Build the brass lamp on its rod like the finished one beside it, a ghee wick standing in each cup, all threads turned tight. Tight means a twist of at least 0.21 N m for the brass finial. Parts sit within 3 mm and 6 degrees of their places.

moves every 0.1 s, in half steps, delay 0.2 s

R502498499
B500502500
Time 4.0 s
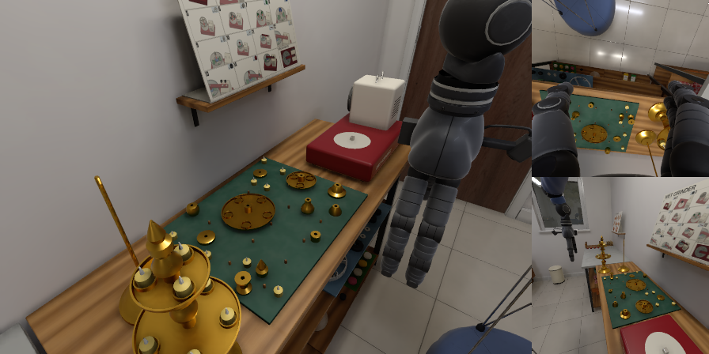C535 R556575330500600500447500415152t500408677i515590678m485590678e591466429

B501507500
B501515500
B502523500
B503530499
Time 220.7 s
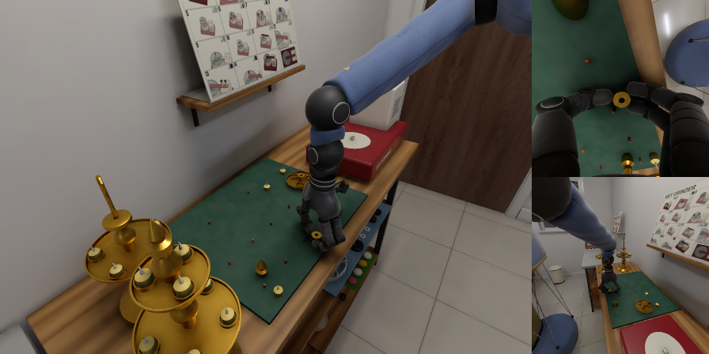C535 R531644387497600498547500412020t500476659i515518660m485521660e619510432

hold
Rt500503499
Ri500498499
R501494498t500503499i500497499m500497499
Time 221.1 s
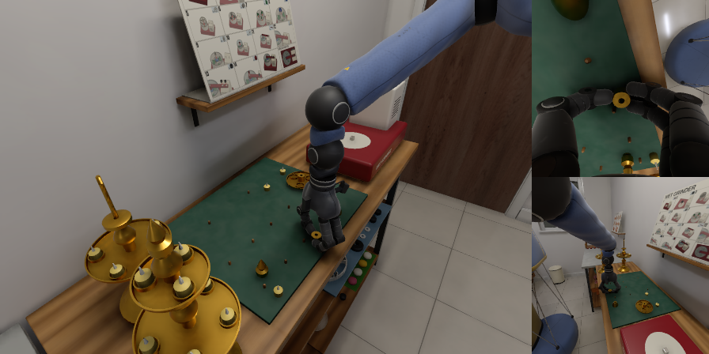C535 R531644387497600498547500412017t500479658i515517660m485519660e619510432

R501492498
R499486497t500504498m500496498
R499482497i500496498
R499466497
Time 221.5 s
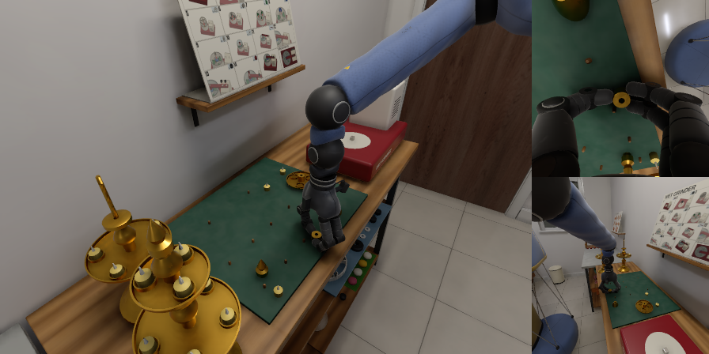C535 R532644387497600498547500412017t500479658i515517660m485519660e620510433

R496442495t500505498m500495498
R482424488i500495498e492464494
R454422479m500494498e461460490
R431424470t500505498e435462485
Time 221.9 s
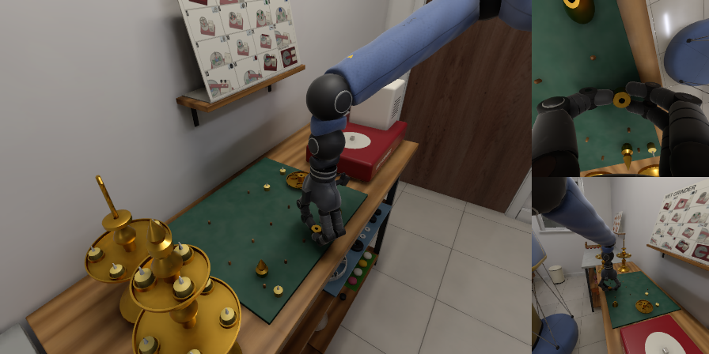C535 R531637387497600498547500412016t500479658i515517660m485519660e621507432

R422430466e426462481
R422432466e431462480
R422430466e431462477
R422432466e430464474
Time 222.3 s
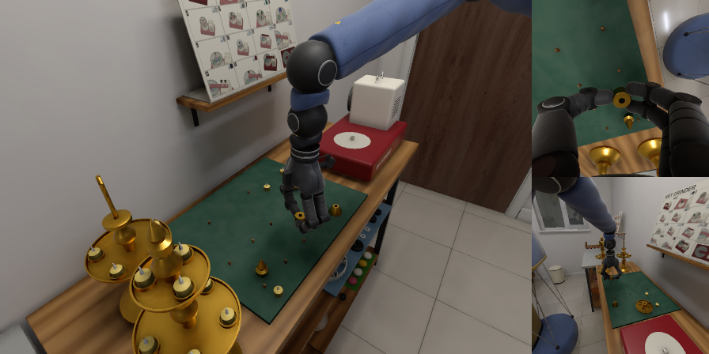C535 R516619381497600498547500412016t500480658i515517660m485518660e605495428

R422432466
R421434466e430450464
R420432465e431430456
R420430465e434440455
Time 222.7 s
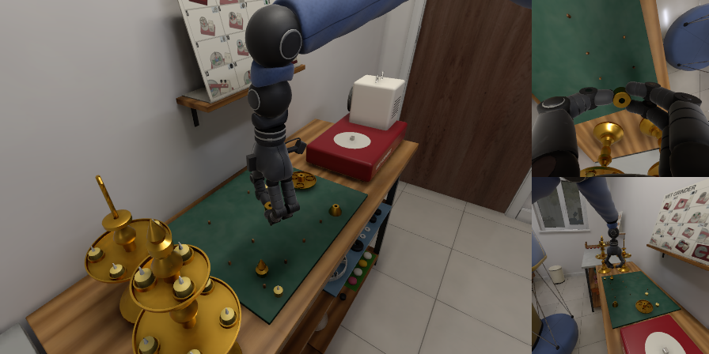C535 R500607375497600498547500412016t500480658i515517660m485518660e594488424

R423430467e439460458
R423432467e440468460
R423434467e438452448
R420432465e439436437
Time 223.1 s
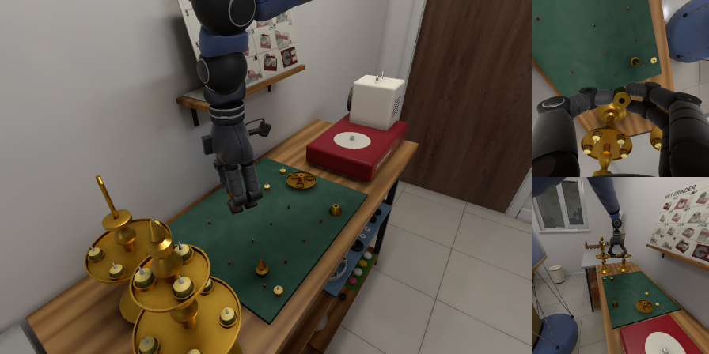C535 R482592368497600498547500412015t500480658i515517660m485518660e578475414

R421430463e441448438
R423432464
R423432467
R423434467e442458432
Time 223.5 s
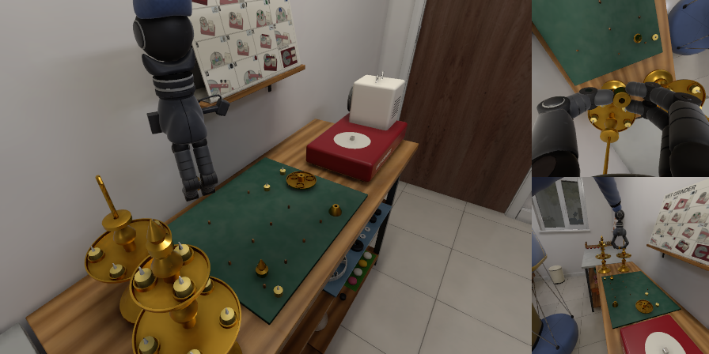C535 R465578361498600498547500412015t500480658i515517660m485518660e565463400

R422434466e444446419
R418440464e439464420
R415460462e431494427
R423480467e436508437
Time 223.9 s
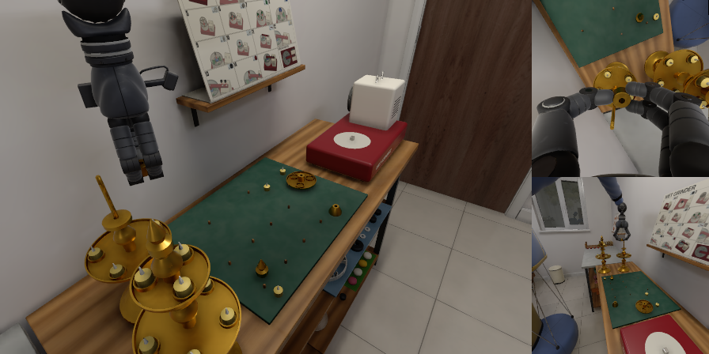C535 R447564354498600498547499411015t500480658i515517660m485518660e553453385

R445496477
R470500487
R486498493
R495496494
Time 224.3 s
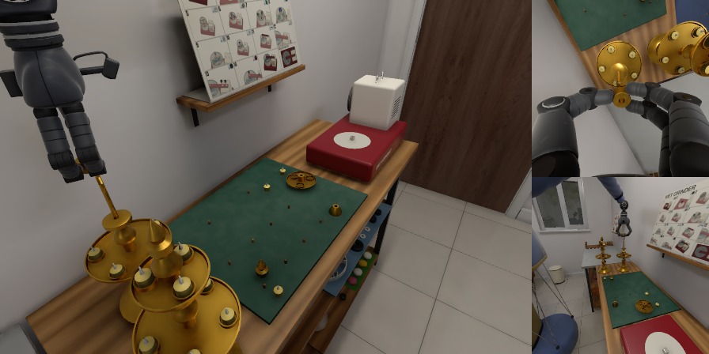C535 R431559348498600498547499412015t500480658i515517660m485518660e540452371

R497498493
hold
R499498497
hold
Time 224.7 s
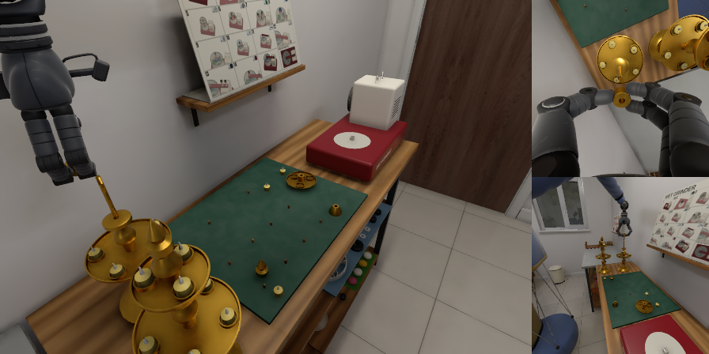C535 R428559347497600498547500411015t500480658i515517660m485518660e538453369

hold
hold
R514500507497500498500
R526502515491500496500
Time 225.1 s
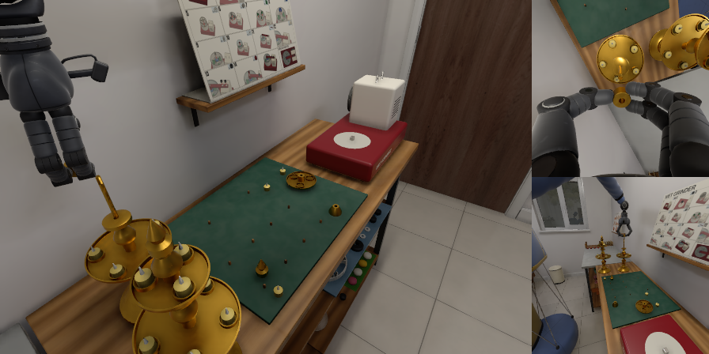C535 R428559347497600498547500411015t500480658i515517660m485518660e538453369

R523508516491500496500
R514510507
R506506499498500499500t500505499m500494497
hold
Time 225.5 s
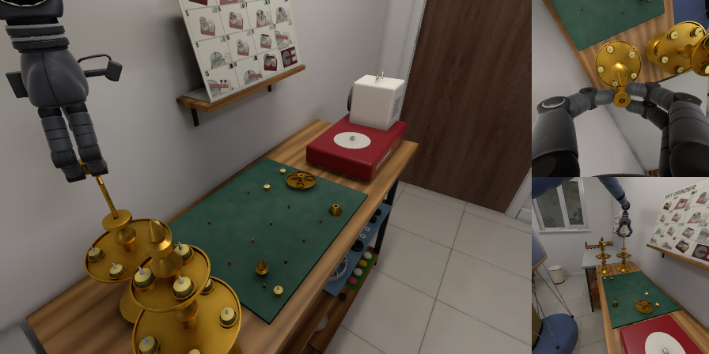C535 R432560350499600493546495412015t500480658i515517660m485518660e541454374

hold
hold
R501498498
R501502498
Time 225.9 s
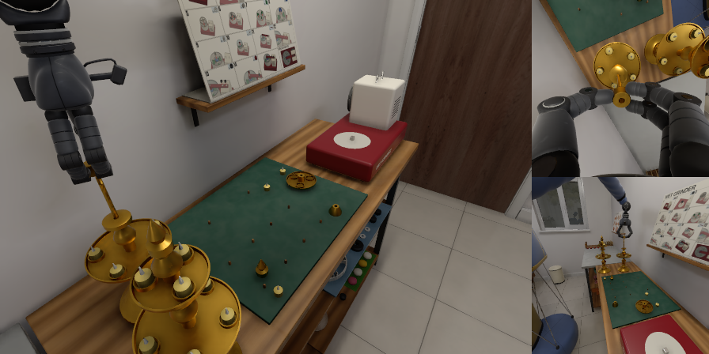C535 R433561350500600493546494412016t500480659i515517660m485518660e541455375

R499504497
R501506496
R501506496
R502506497
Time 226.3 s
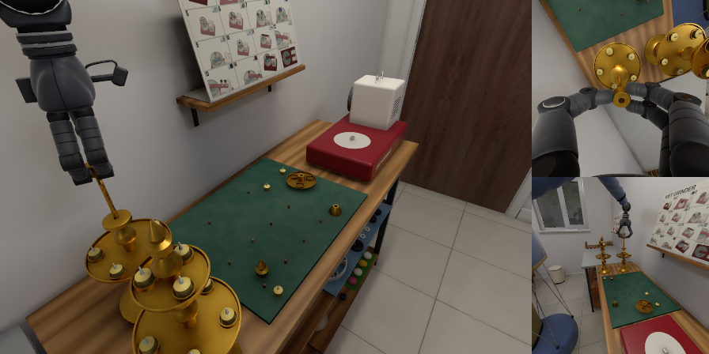C535 R433562350500600492546493412016t500480659i515517660m485518660e541456375

R502506497
R502506497
R499504497
R499502497
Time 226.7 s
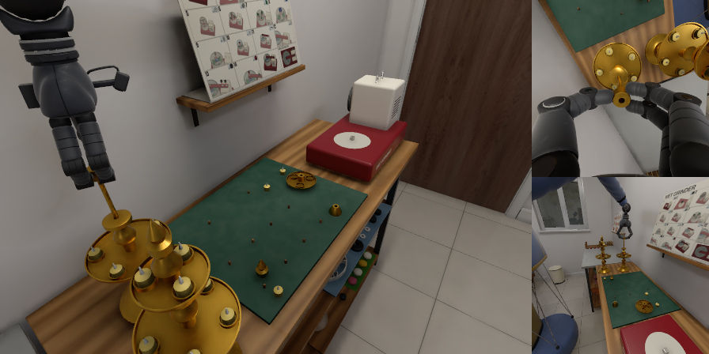C535 R433564350500600493546494412016t500480659i515517660m485518660e541457376

hold
hold
hold
R502520497
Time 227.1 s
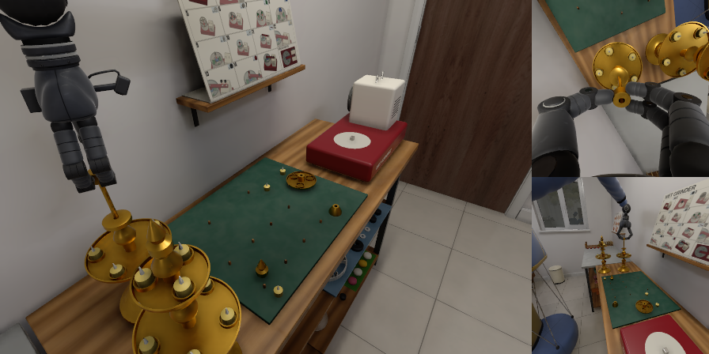C535 R433565350500600493546493412016t500480659i515517660m485519660e540458376

R502546497
R499566497
R499568497e481540507
R501554498
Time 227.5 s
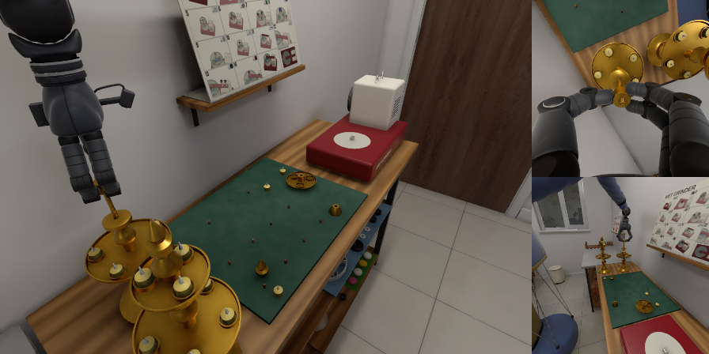C535 R433574350500600492547493412016t500480659i515517660m485518660e539463378

R502534497500500500500
R502522497
R501516498
R501508498
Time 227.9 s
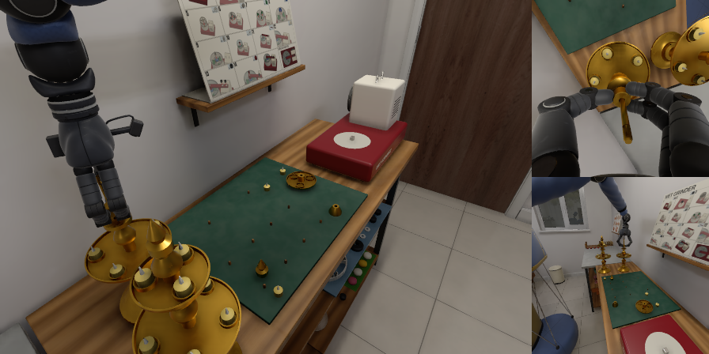C535 R433584350500600492546493412016t500480659i515517660m485519660e537467379

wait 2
Rt500503499i500496498m500495497
Rt500501499i500499499m500498499
Rt500499500i500501500m500501500
Rt500498500i500502500m500502500
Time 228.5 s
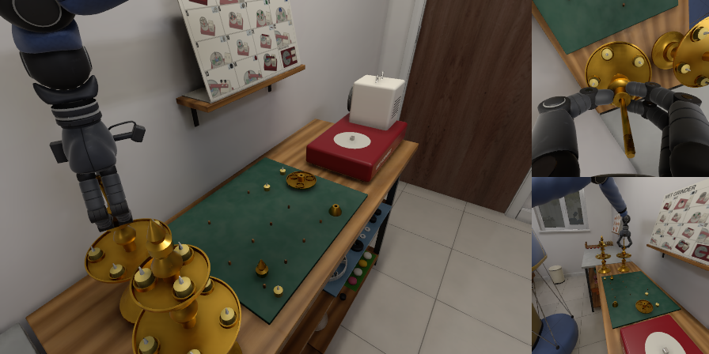C535 R433586350500600492547493412016t500480659i515517660m485519660e537469380

Rt500497500i500503500m500503500
Rt500495500i500505500m500504500
Rt500495500i500507500m500506499
hold
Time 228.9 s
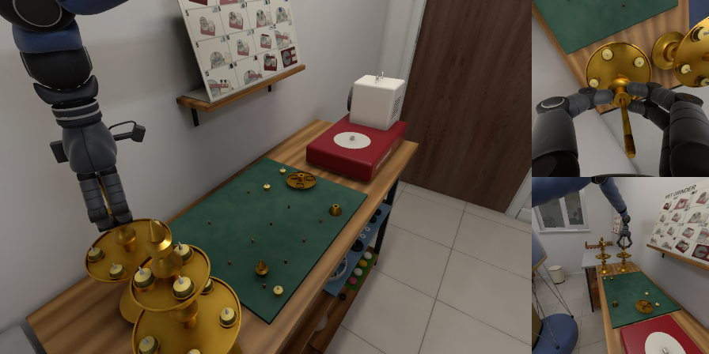C535 R433586350500600492546493412020t500478659i515519660m485521661e537469380

Rm500502500
hold
hold
hold
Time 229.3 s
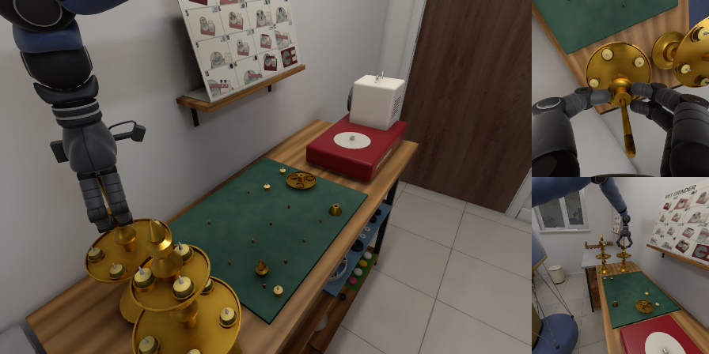C535 R433586350500600492547493412031t500473659i515526660m485526660e537469380

R501478498
R508460503
R530462516
R555476530
R570498547500504500500e554492549
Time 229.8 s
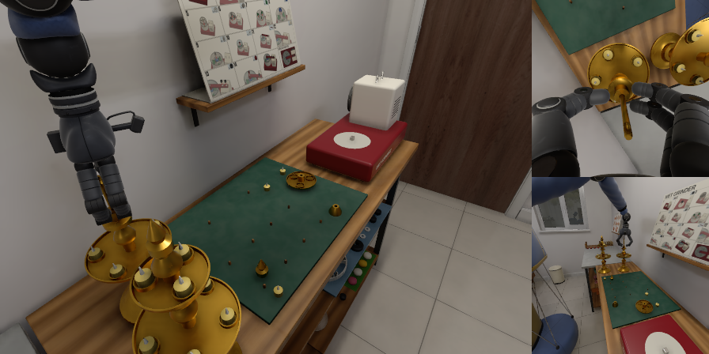C535 R434581351500600492547493412031t500473659i515526660m485526661e538466380

R572516561501510498500e557506555
R569528569503512499500e557516558
R565534568503512499500
R565534568501512498500
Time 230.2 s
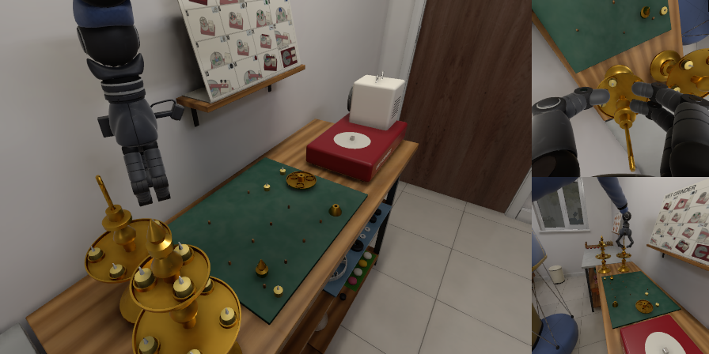C535 R449582363499600493542494410031t500473659i515526660m485526661e551464391

R564534570500514500500
R564534570502514501500e558524549
R565536571503514499500e557522544
R565534571503514499500e557526541
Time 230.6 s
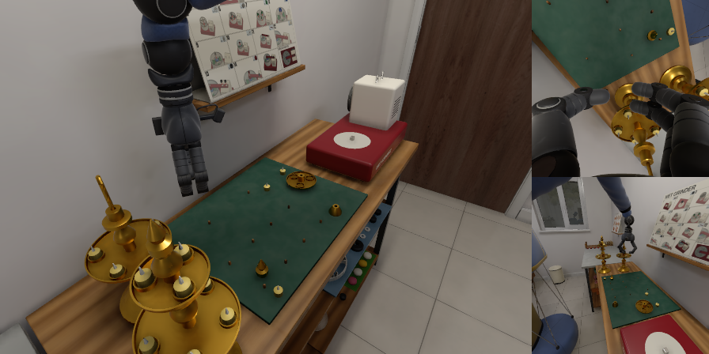C535 R463590379498600494533495406031t500473659i515526660m485526661e565469404

R567536569503512499500e560528540
R564534570503512499500e559526538
R565534571501514498500e560526536
R565534568500514500500e560534536
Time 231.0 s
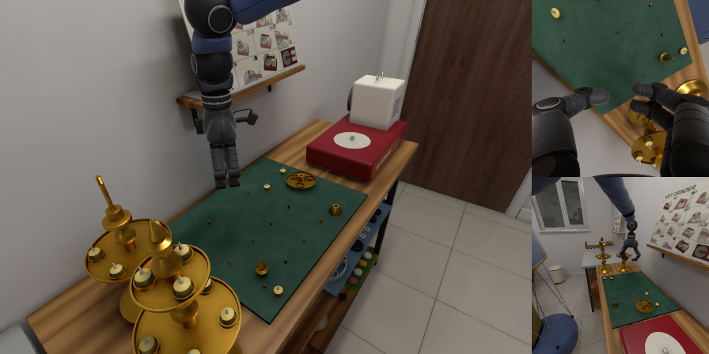C535 R478598395498600496524496403031t500473659i515526660m485526661e579473413

R564534570502514501500e566558542
R565536571503514499500e563558538
R567536572503512499500e560542529
R564532570503512499500e559530523
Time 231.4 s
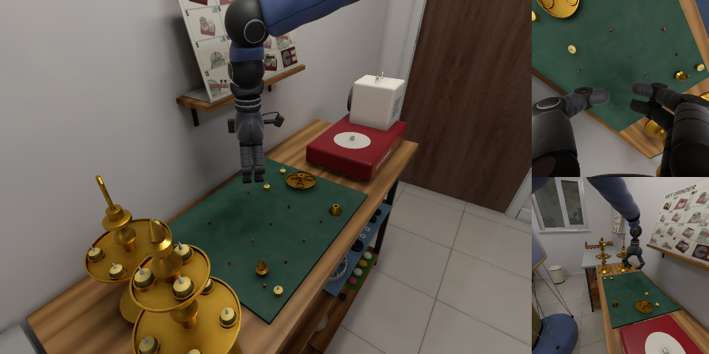C535 R492607411497600496513497401031t500473659i515526660m485526660e594481422

R564534570503514499500e559528520
R564534570503514499500e555530518
R565534571503514499500
R565534571502514501500e564550519
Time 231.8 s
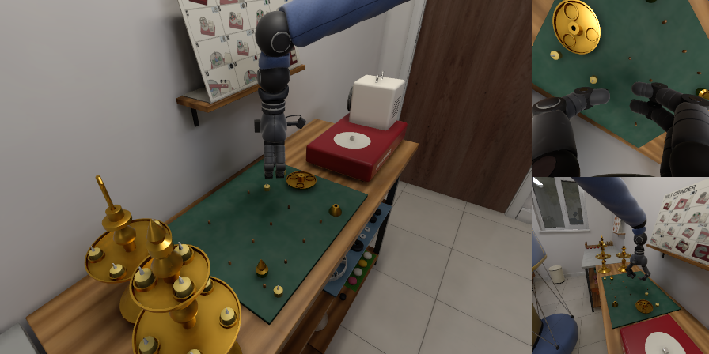C535 R506615428497600498503498400031t500473659i515526660m485526660e608488427

R564534570503512502500e561554517
R565536568504512501500e553540512
R557534563503512499500e539526507
R538532540503510499500e521522505
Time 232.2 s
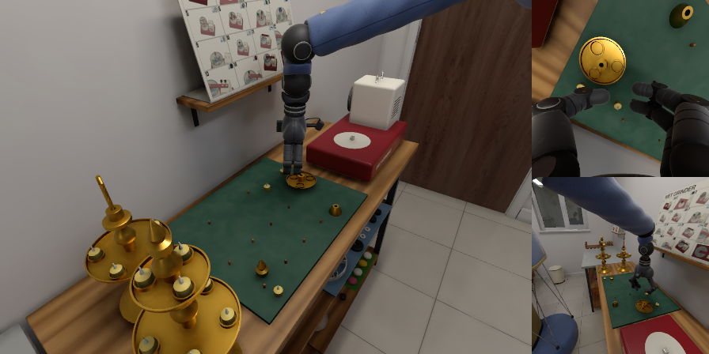C535 R522625446496600500492499400031t500473659i515526660m485526660e625498432

R515528513
R504520501
R501510498
R501504498500500500500
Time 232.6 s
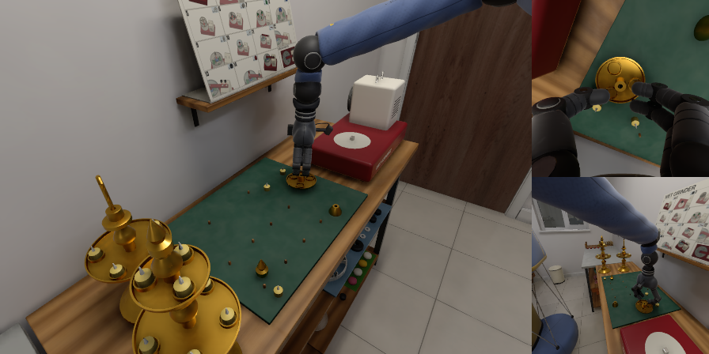C535 R527631452497600501488500401031t500473659i515526660m485526660e628501432

hold
hold
hold
hold
hold
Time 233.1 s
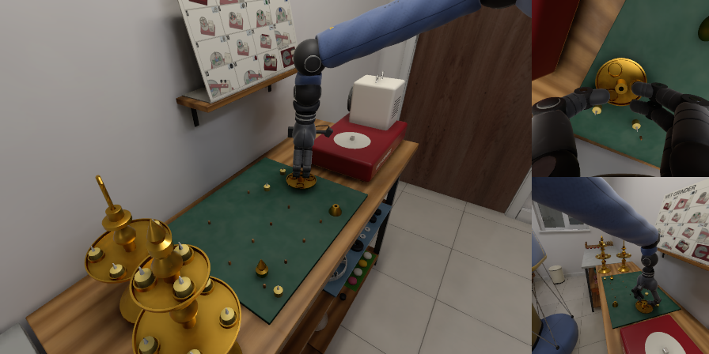C535 R527633452497600501488500401031t500473659i515526660m485526660e628502432

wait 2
R501508496t500503499i500499499m500499499
R502520494t500505499i500497499m500497499e498528503
R502526497t500502500i500499500m500499500e504544505
R501524498t500502499i500498499m500498499e498534503
R502518497t500504499i500496499m500496499
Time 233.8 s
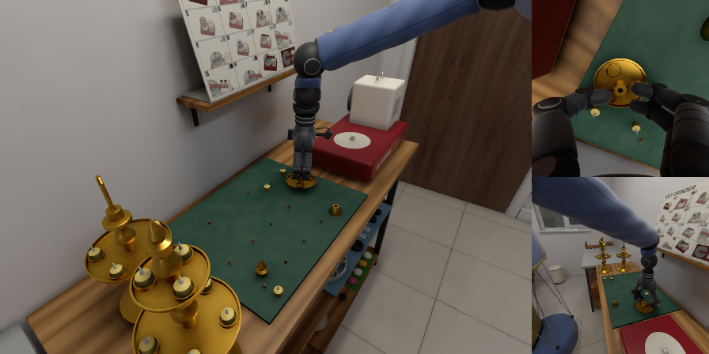C535 R527635451497600501488500401028t500475658i515525660m485525660e628505433

R499510494t500505498m500496498
R501504496t500498501i500500501m500500501
Ri500502501
Rt500495502
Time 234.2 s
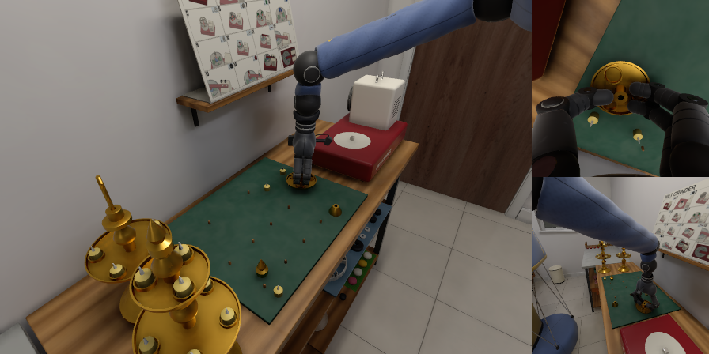C535 R528640451497600501488500401019t500479657i515521659m485521659e628509433

Rt500498501
Rt500505500i500496500m500496500
Rt500506500m500495500
Ri500495500m500495500
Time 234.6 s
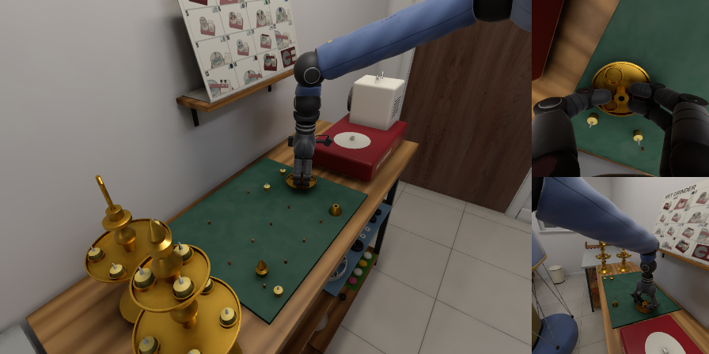C535 R528640451497600501488500401024t500476659i515523660m485522660e628509433

Rt500503500i500495500m500495500
Rt500498500i500495500m500495500
Ri500495500m500495500
Ri500495501m500500499
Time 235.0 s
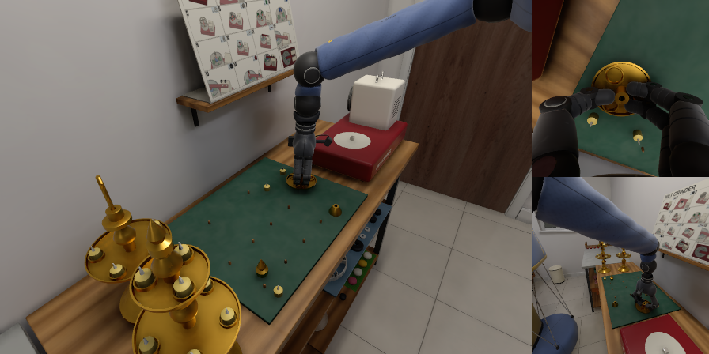C535 R528640451497600501488500401014t500481659i515517660m485517660e628509433

Ri500495501
Ri500495500m500502500
Rt500504498i500498498m500496499
Rt500507497i500498497m500494498
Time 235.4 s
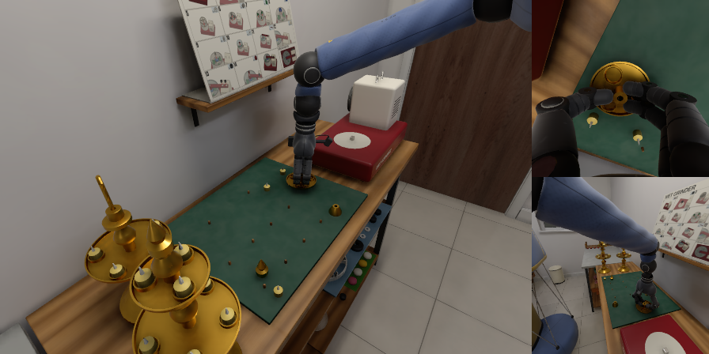C535 R528640451497600501488500401014t500478659i515512661m485516660e628509433

Rt500506498m500495499
R499496497t500505498m500495498
Rt500505498i500498499m500494498
Rt500506497m500494497
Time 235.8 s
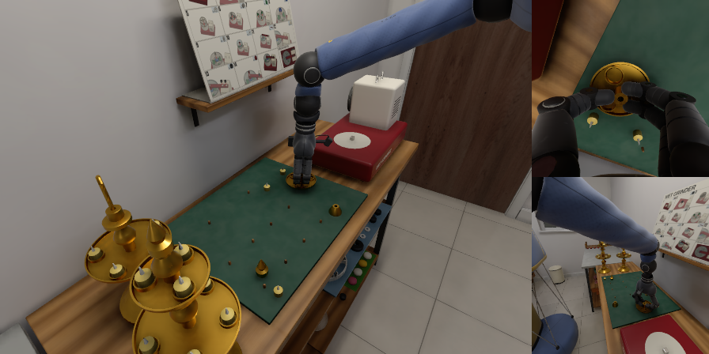C535 R528640451497600501488500401010t500480658i515511659m485515660e628509433

R499494497t500507497i500496499m500492497
R499490497
R501484498
R502474497
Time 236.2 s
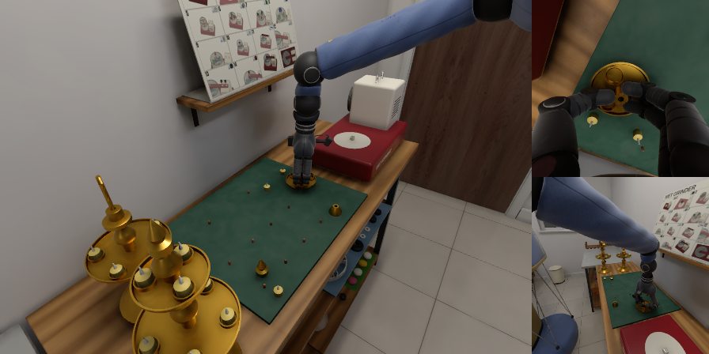C535 R528640451497600500488500401009t500481658i515510659m485515660e628509433

R499452494
R493428488500498500500m500492495
R474418470500494500500t500507497i500496498m500491495e486466495
R458422452500488500500t500508496i500495497m500490494e466464494
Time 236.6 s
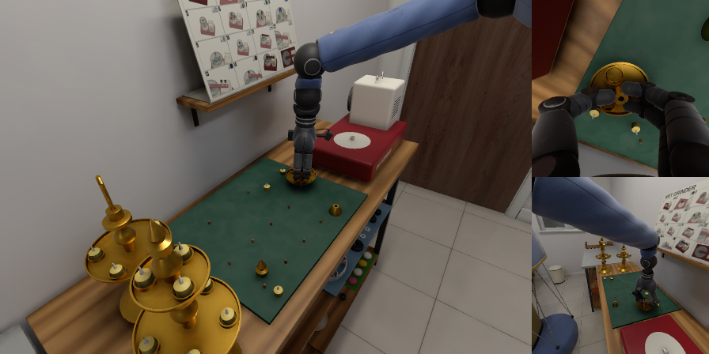C535 R527633451496600501488500401008t500481658i515510660m485515661e629507433

R445424438501484498500t500509496m500489494e454468493
R443430435500484500500e452470492
R443432435498486499500e449468490
R444430436498486499500e446468487
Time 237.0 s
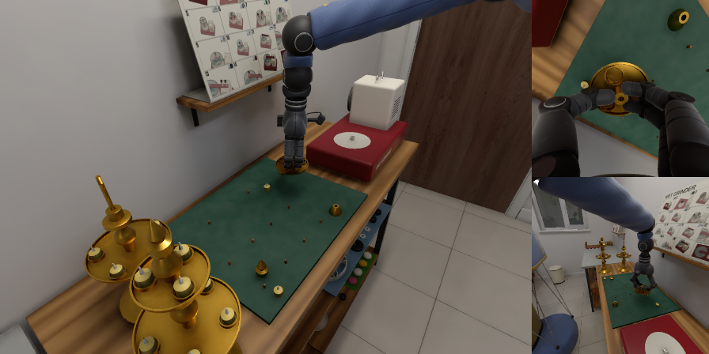C535 R518617441496600501497501400008t500482658i515510659m485515661e625499432

R441430434500484500500e444468486
R441430434500484500500e442462482
R443432435500484500500e436440473
R443430435500484500500e440438471
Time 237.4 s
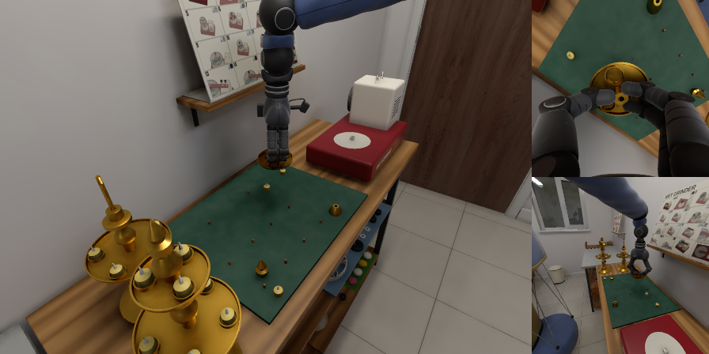C535 R505602427496600500509500400008t500482658i515510660m485515661e614491429

R443428435500484500500e441452472
R443432435500486500500e443458471
R443432435500486500500i500495498m500488493e442438461
R443430435500484500500e440438457
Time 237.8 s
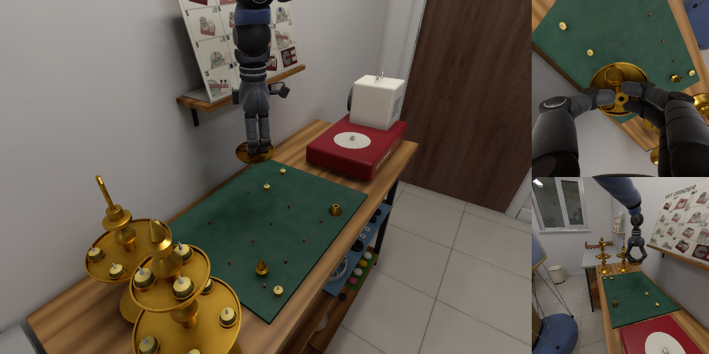C535 R492588413496600500521501402008t500482658i515510660m485515661e602478423

R443428435500484500500e443450459
R444432436498484499500e444464462
R443432435498484499500e444462457
R443432435500486500500e444442443
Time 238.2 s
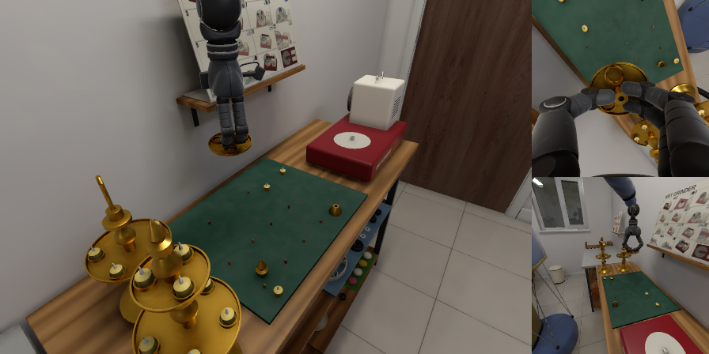C535 R479573399497600499532501405008t500482658i515510660m485515661e589465414

R442430432500486500500e447440440
R442432432500484500500e447458447
R439450430499488502500e442478451
R440472432500492500500e438492453
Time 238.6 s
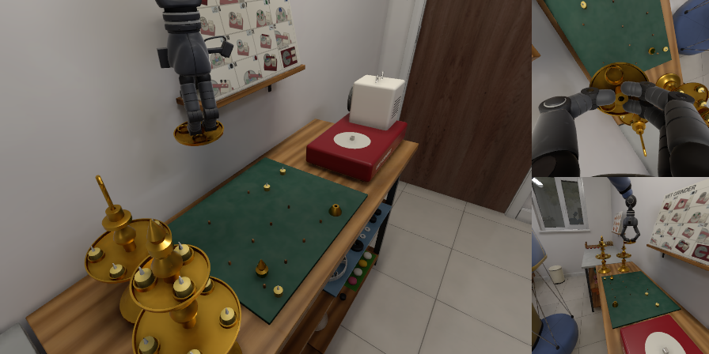C535 R464557383497600499544500410008t500482658i515510660m485515661e574450399

R452488446e449500465
R470496463e466506482
R486498478t500508496i500496498m500487492e481508492
R495498487e489508495
